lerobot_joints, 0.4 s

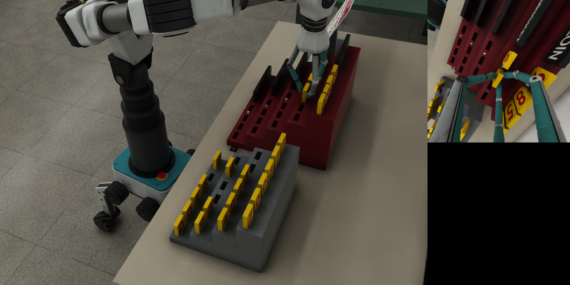R joints 120 11 -107 86 114 -80 61, 623 50 962, 0 0 -100, 99 15 0, 17, tips 0 -13 201, 13 8 200, -13 8 200. Torso joints 271. Base. Camera 985 -941 1772, -41 59 -70, 85 53 -5
{"j1.pos": 119.8, "j2.pos": 11.0, "j3.pos": -107.3, "j4.pos": 86.5, "j5.pos": 114.2, "j6.pos": -80.0, "j7.pos": 61.1, "grip.pos": 9, "thumb_x.pos": 0.0, "thumb_y.pos": -12.7, "thumb_z.pos": 200.9, "index_x.pos": 13.1, "index_y.pos": 8.4, "index_z.pos": 199.7, "middle_x.pos": -13.3, "middle_y.pos": 8.5, "middle_z.pos": 199.8, "t1.pos": 271.0, "forward.pos": 0.0, "left.pos": 0.0, "turn_left.pos": 0.0}

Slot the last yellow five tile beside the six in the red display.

{"j1.pos": 121.2, "j2.pos": 11.0, "j3.pos": -106.8, "j4.pos": 86.0, "j5.pos": 115.5, "j6.pos": -81.1, "j7.pos": 60.6, "grip.pos": 13, "thumb_x.pos": 0.0, "thumb_y.pos": -16.4, "thumb_z.pos": 200.8, "index_x.pos": 15.9, "index_y.pos": 8.6, "index_z.pos": 200.1, "middle_x.pos": -16.7, "middle_y.pos": 9.7, "middle_z.pos": 199.8, "t1.pos": 270.9, "forward.pos": 0.0, "left.pos": -0.2, "turn_left.pos": 0.0}
